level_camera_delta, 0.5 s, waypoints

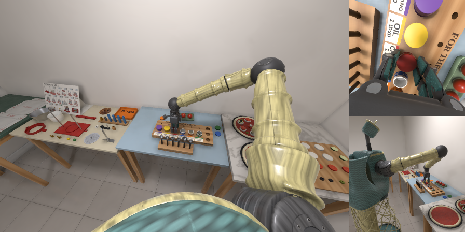R 2 673 623, 0 100 0, 18 0 98, 45. Base. Head -24 41. Camera 741, 0 66 75, 100 0 0

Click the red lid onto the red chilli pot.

R501505499500500500489 B500500500
